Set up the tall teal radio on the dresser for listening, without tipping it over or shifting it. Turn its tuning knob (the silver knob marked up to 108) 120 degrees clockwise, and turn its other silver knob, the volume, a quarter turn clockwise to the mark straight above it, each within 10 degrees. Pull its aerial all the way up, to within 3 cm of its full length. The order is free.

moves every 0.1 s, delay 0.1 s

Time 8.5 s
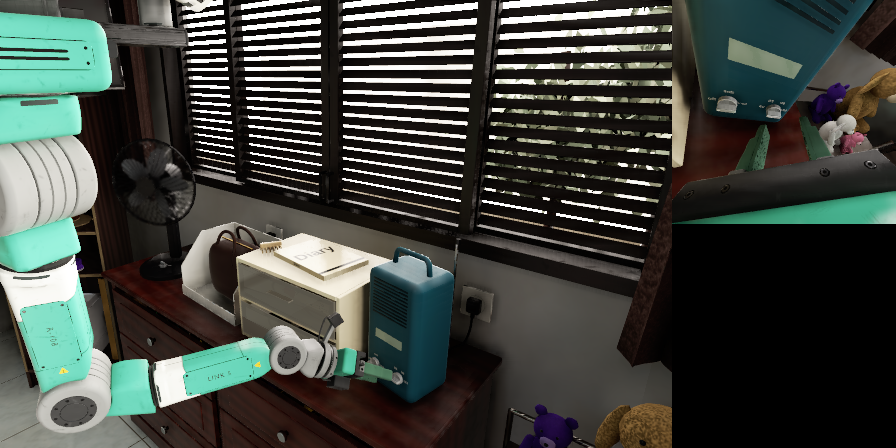C518 R524651451585546526551442437043e395619402

hold
R501501501500500499500
R505505505501498498500
R509511510503497497500
R515514514504496497500
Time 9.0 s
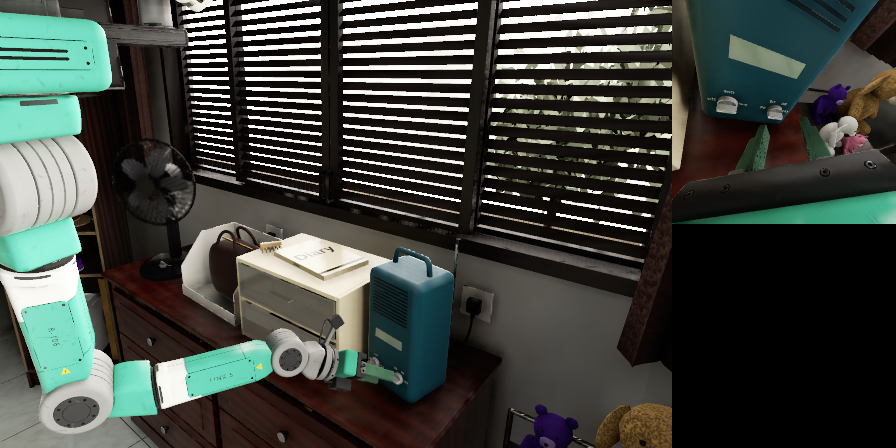C518 R525653452585545527551441437043e396619402

R518515515504496497500
R517512512
R514509507
R508505504
hold
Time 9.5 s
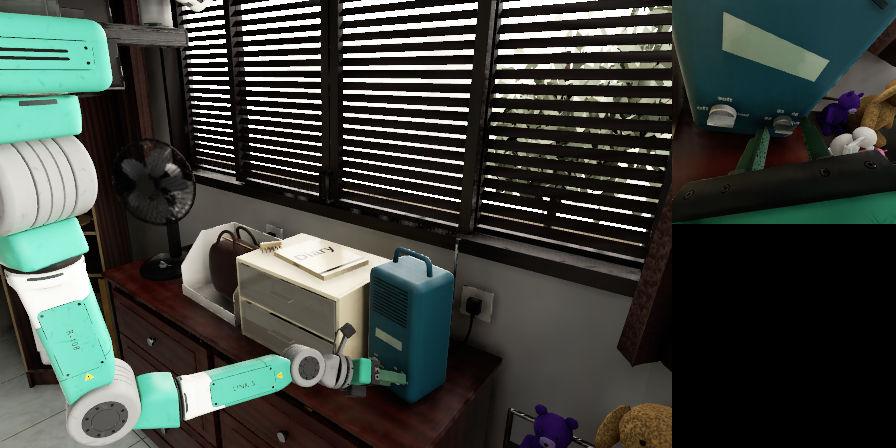C518 R533659458585541532551442437043e409620396

hold
R499500501500500500477
R500500500
hold
hold
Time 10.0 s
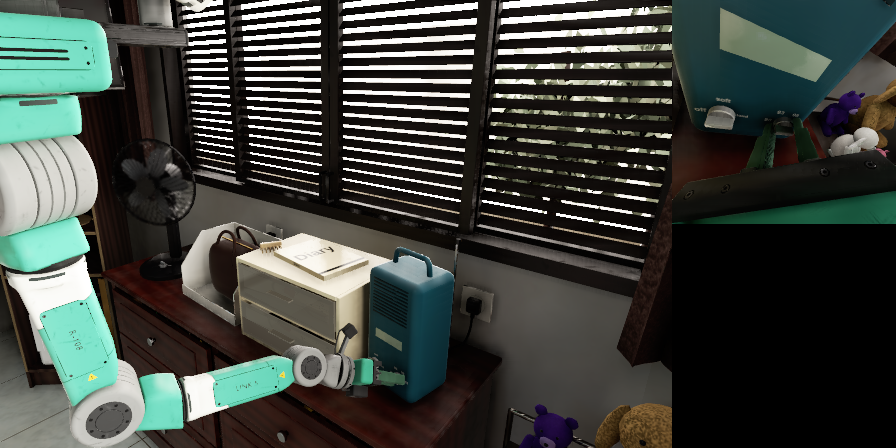C518 R533659458585541532551442437026e410620395

hold
R500500500503500502493
R500501500506500505504
R500501500510500509500
R500501500513500511500
R500501500515500513500
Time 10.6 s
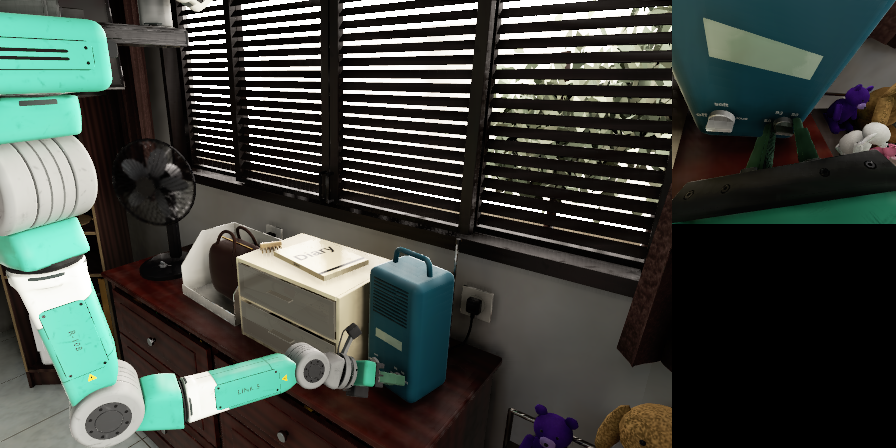C518 R533659458581545538557456430026e410620395

R500501500516500513500
R500501500516500513500
R500501500515500513500
R500501500515501513500
R500501500515501513500
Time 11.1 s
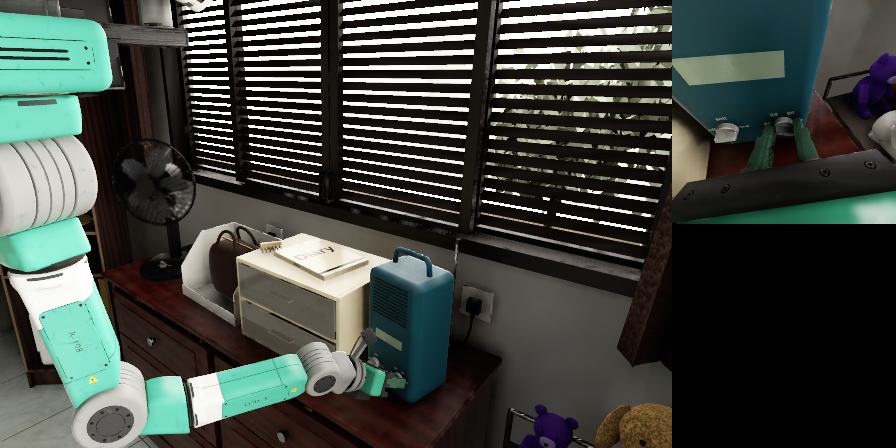C518 R533659458570550551563490423026e413619393

R500501500516500513500
R500501500516500513500
R500501500515500513500
R500501500515500513500
R500501500515500514500e513498489
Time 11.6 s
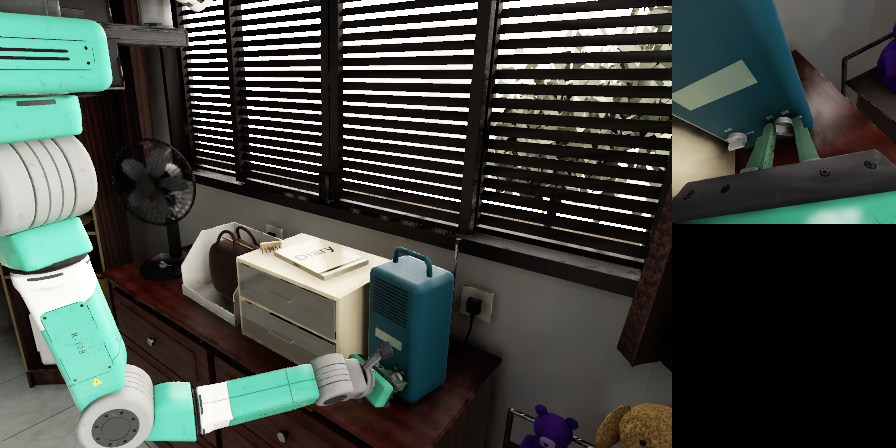C518 R532659459559548565562524425026e417619390

R500501500515500514500
R500501500515500513500
R500501500515500513500
R500501500515500513500
R500501500515500514500
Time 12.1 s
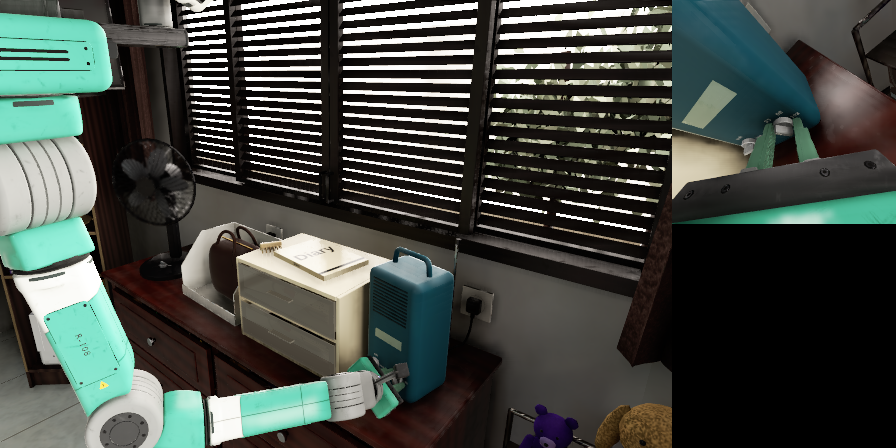C518 R532659459549541577553556436026e423618386

R500501500516500514500
R501501500515500514500
R501501500515500513500
R501501500515500513500
R501501500515500513500
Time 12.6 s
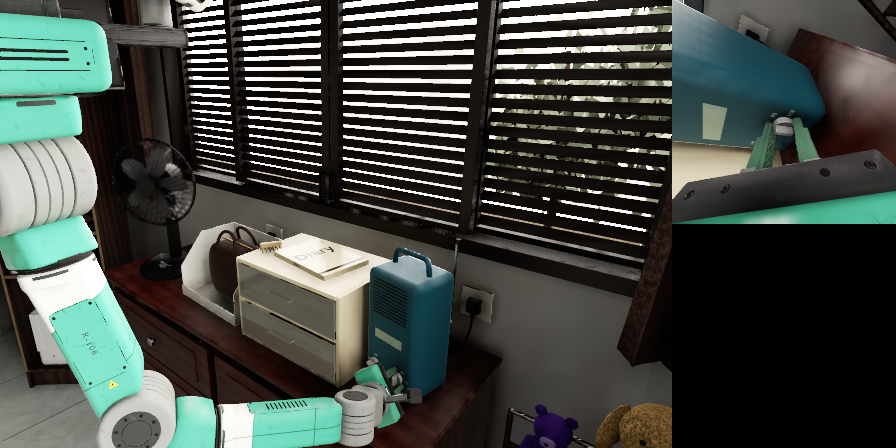C518 R532658459542530586539579453026e427616384

R501500500515500514500
R501500500515500514500
R500500500515500514500
R500501500515500513500e515494499
R500501500514500513500
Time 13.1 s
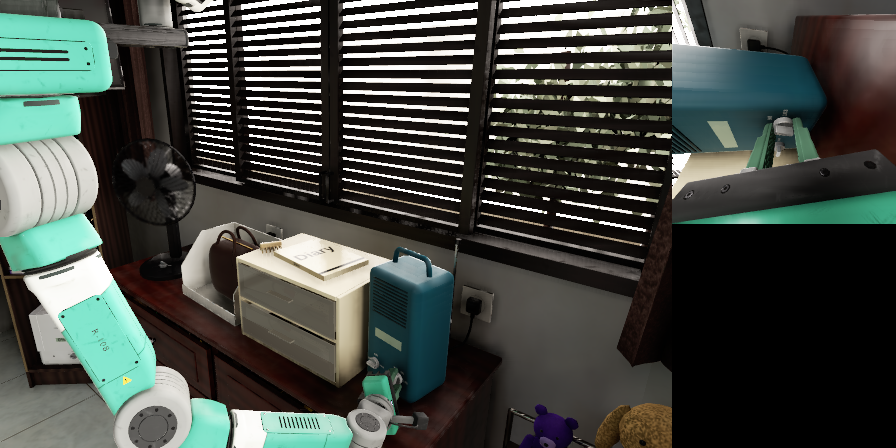C518 R532658459537512592518596480026e435614384

R501501500512500511500
R501501500508500508500
R501501500504500505500
hold
hold
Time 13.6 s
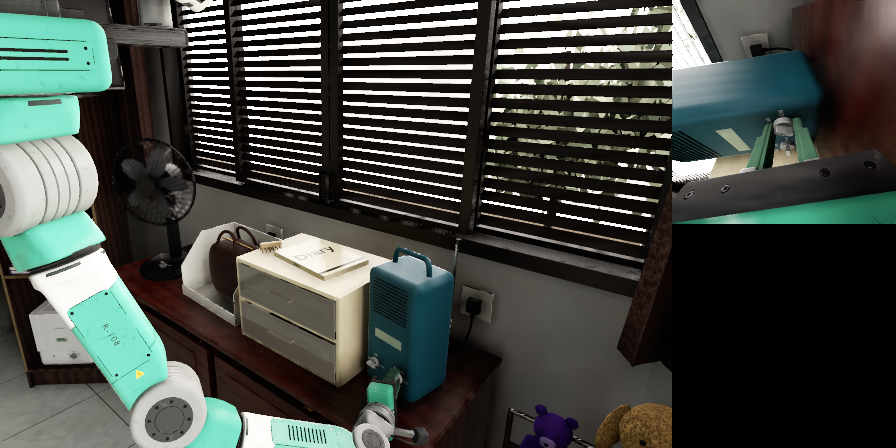C518 R532658459536504593507600493026e438612385

R501501500499500501516
hold
hold
hold
R499500500
R497500494
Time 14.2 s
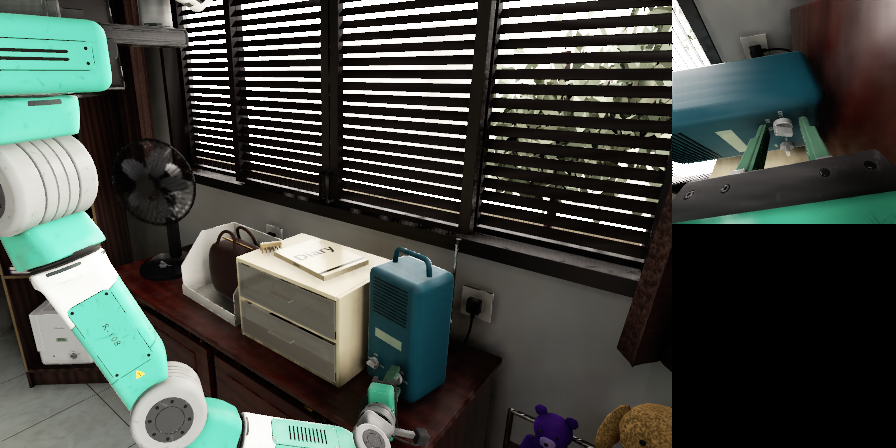C518 R532658459536505593506600493042e438612385

R493500488499500499500
R489500485495500496500
R486498489491499493500
R486497497487498491500
R487497504485498489500
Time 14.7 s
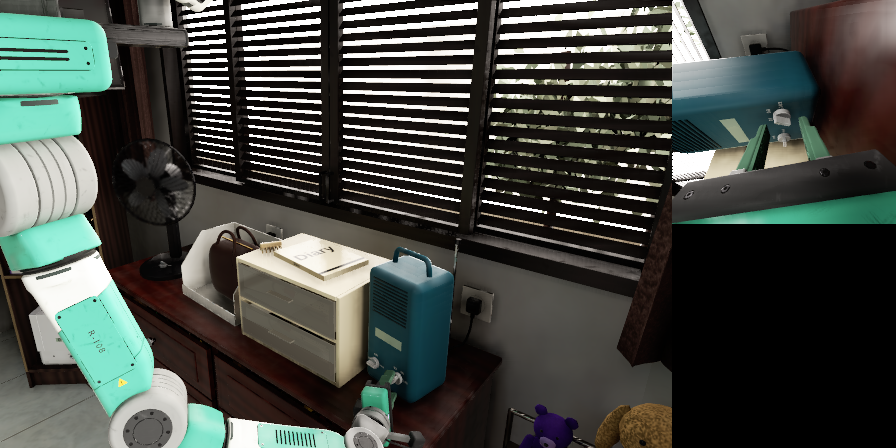C518 R528658455536509593510599487042e431615383

R489498508484498488500
R489498509483499487500
R490497509483499487500
R490497509483498488500
R491497510483498488500
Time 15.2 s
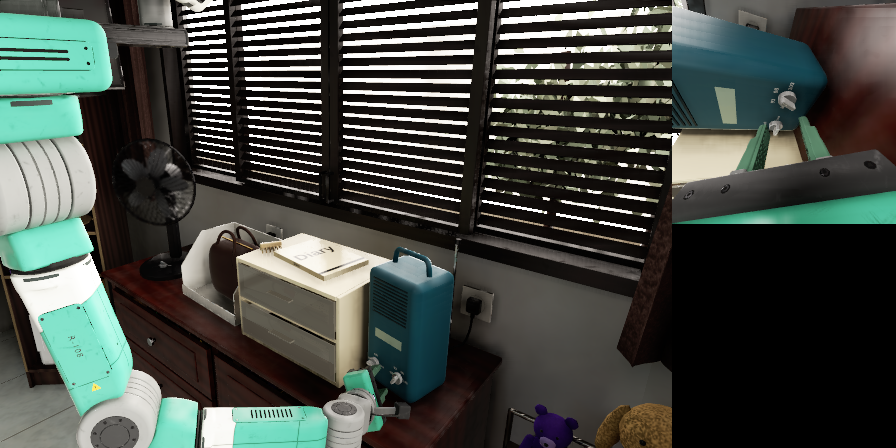C518 R522656458537529588532585459042e417619388

R492497509483498488500
R491497510484499487500
R492497510484499487500
R492497510484499488500
R493497509485498489500
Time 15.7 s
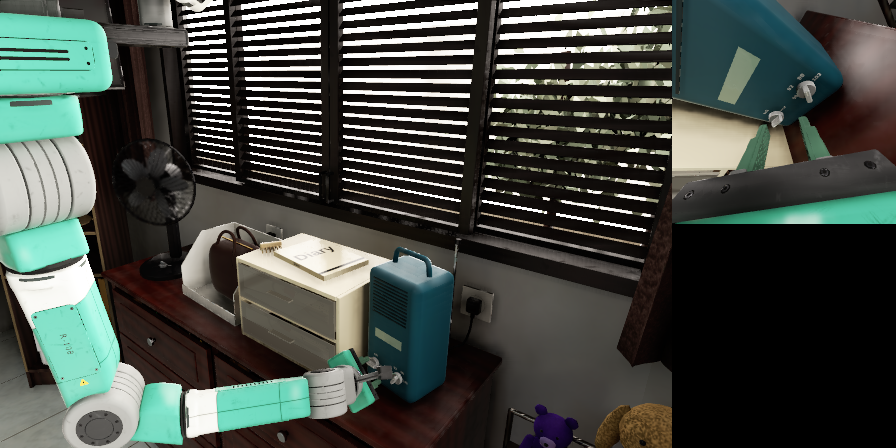C518 R518655463543544579549562439042e409620394

R495497507488499492500
R497498504492499495500
R499499502496500497500
hold
hold
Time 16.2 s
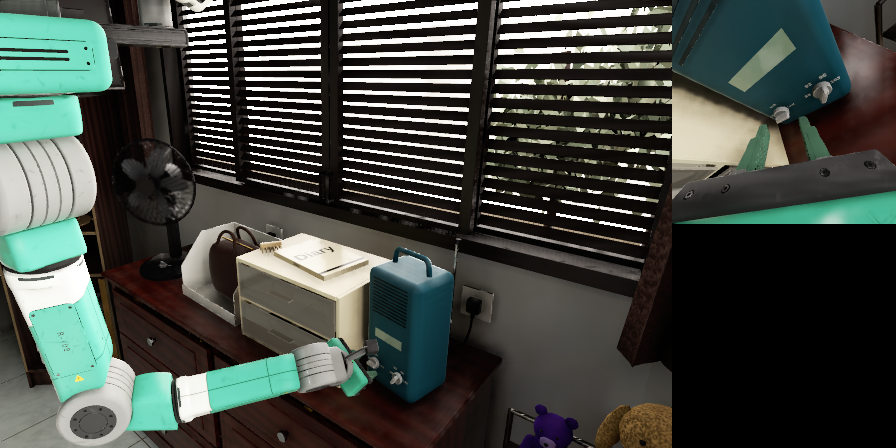C518 R516654465547551572556546431042e406620397

hold
hold
R502503505501500501500
R505507511502500502500
R508509516502500502500
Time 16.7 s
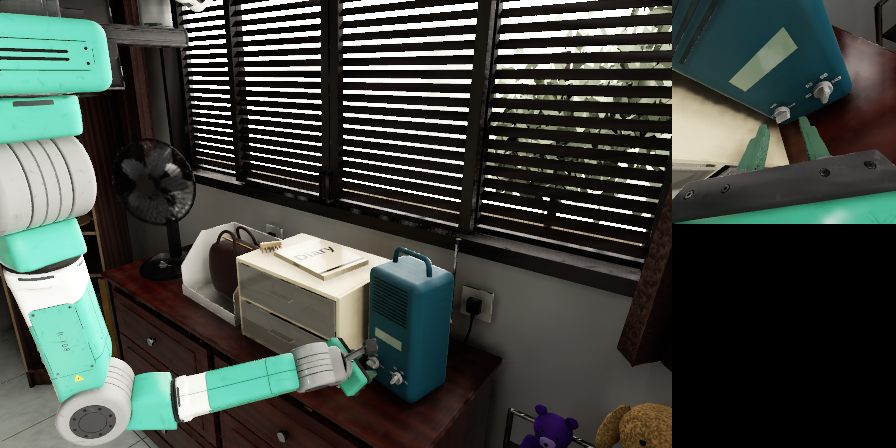C518 R516654466547550573556547432042e408620395

R509510516502501502500
R508509514
R507507510
R504503506
hold
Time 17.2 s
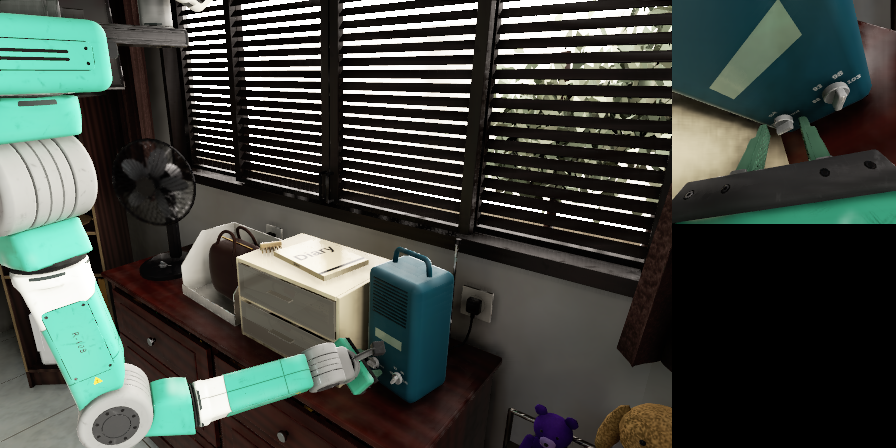C518 R520659473546550573554550432042e416619392

hold
R500500500500500500478
hold
hold
hold
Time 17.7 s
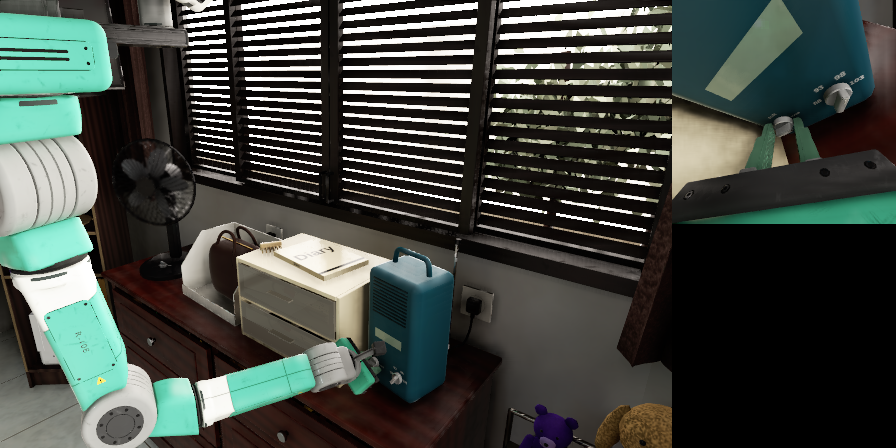C518 R520659473546550573554550432026e416619392

hold
R500500500503500502493
R500499501507500505504e506499494
R500499501511500509500
R500499501514499511500
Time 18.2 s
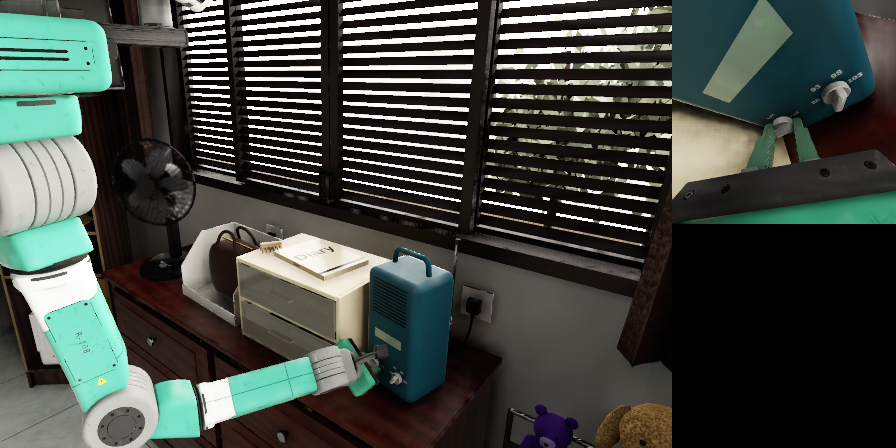C518 R520659473543547577550559437026e418619390

R500499501516499512500
R500499500516500513500
R500499500516500513500
R500499500516500513500
R500499500515500513500
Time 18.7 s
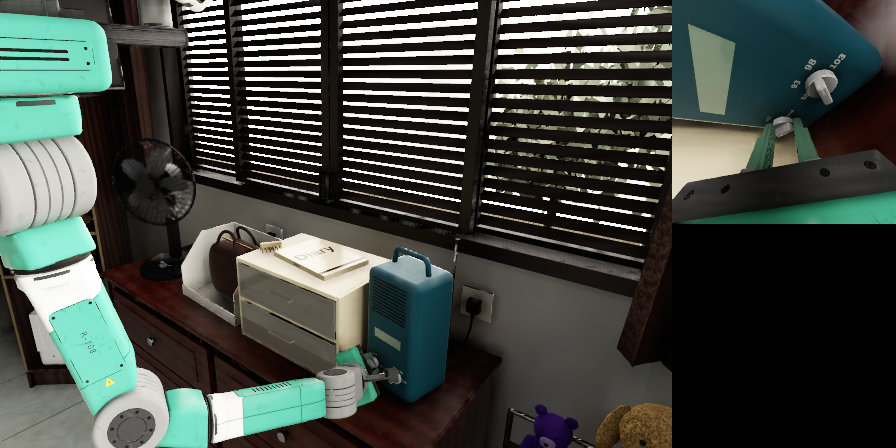C518 R520658474534531589536583457026e424617387

R501499500515501513500
R501499500515501514500
R501499500515500514500
R501499500515500514500
R501500500515500513500
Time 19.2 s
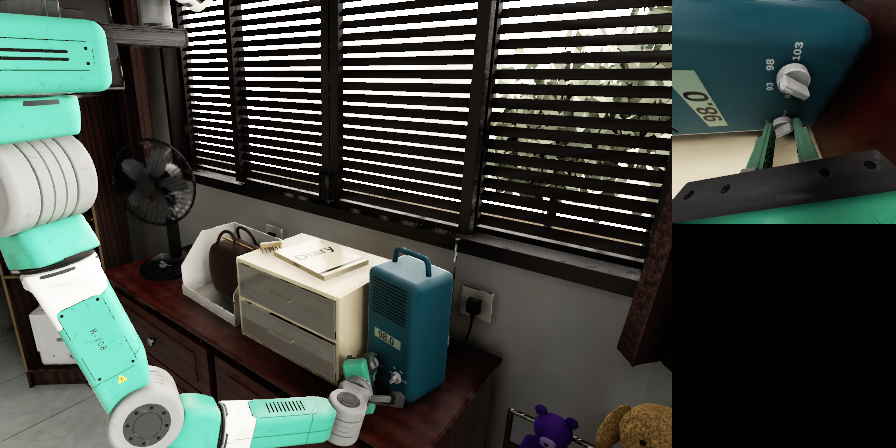C518 R519658474529515595518596480026e429616387

R501500500513500511500
R501500500509500509512
hold
hold
hold
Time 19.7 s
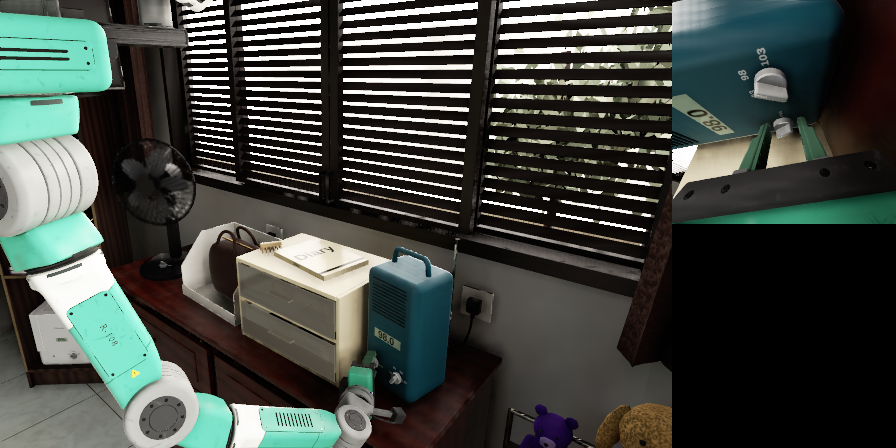C518 R520658474528503596503600496038e433614388

hold
R500500501497500498500
R500500501494500495500
R500501501489500491500
R500501501486500488500e489503494
R500501500483500487500
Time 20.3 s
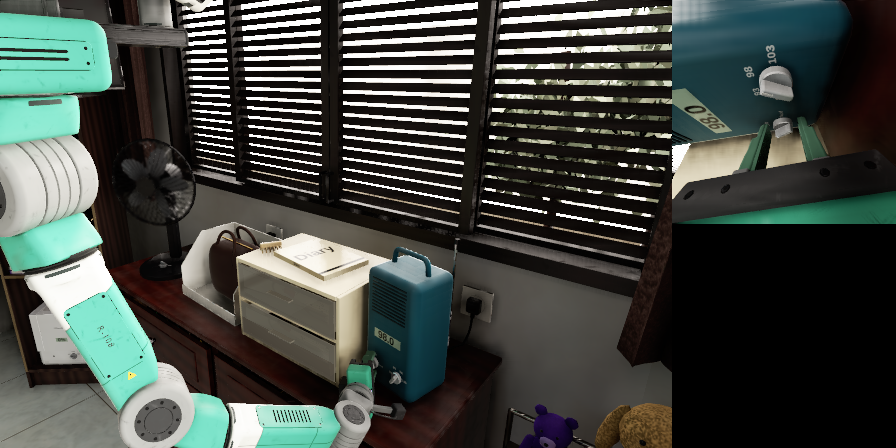C518 R520658474528511595512598486038e430615387

R501501500483500487500
R501501500484500486500
R500501500485500487500
R500500500487501489500
R501500499490501492500
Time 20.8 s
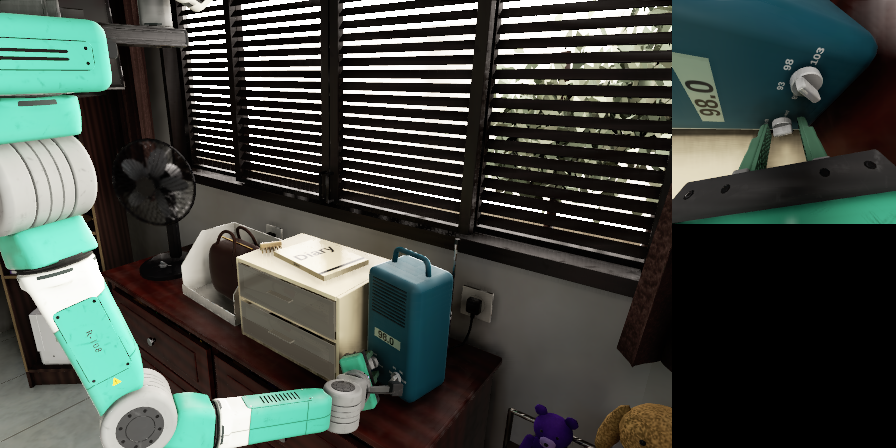C518 R520658474533529590532586460038e424617387

R501500500494500496500
hold
hold
R500500500501500500482
hold
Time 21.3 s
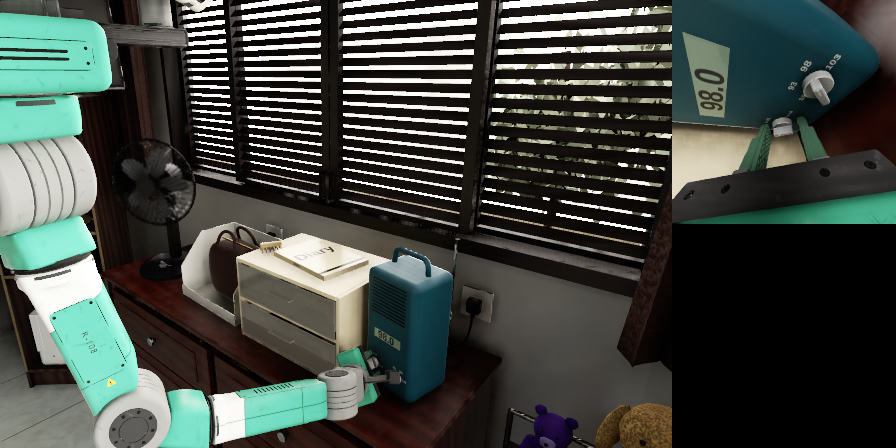C518 R520658474534534587537581454037e423617387

hold
hold
hold
R500500500503500502493
R500500500506500505504
R500500500511500509500
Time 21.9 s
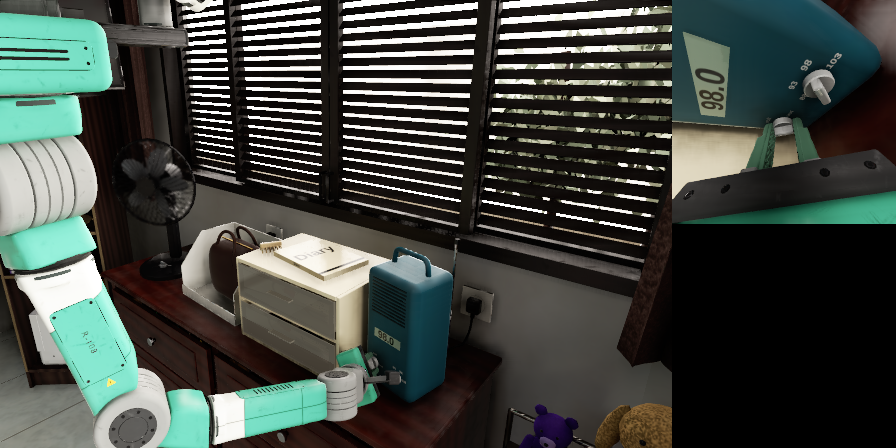C518 R520658474534532588535583456026e424617387

R500500500514500512500
R500500500516500513500
R500500500516500514500
R500500500516500514500
R500500500515500513500
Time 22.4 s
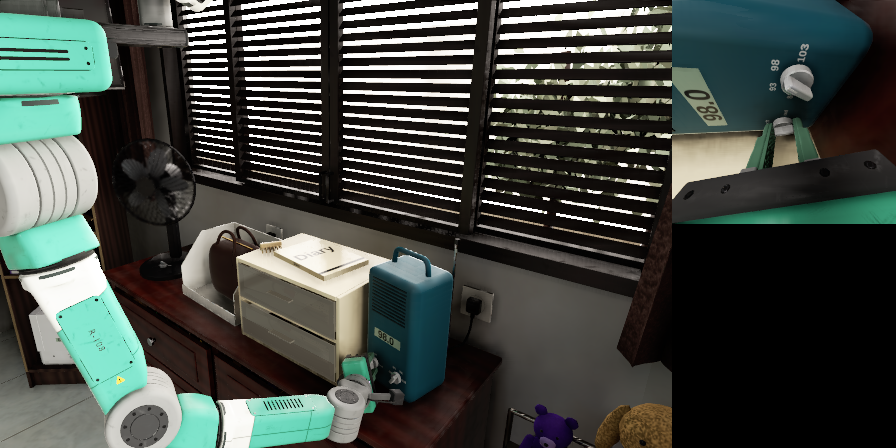C518 R520658474530517594520595477026e428616387

R500500500512500511500
R500500500509499508500
R500500500505499505500
hold
hold
